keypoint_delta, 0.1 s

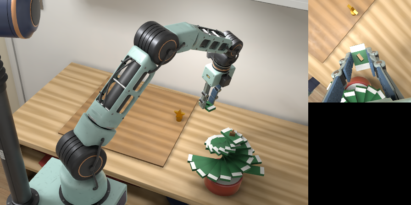R 237 885 1157, -11 98 17, 83 0 56, 33. Base. Camera 1105, 2 61 79, 100 -4 0

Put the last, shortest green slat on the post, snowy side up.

R516474458506500496483500493 B500500500
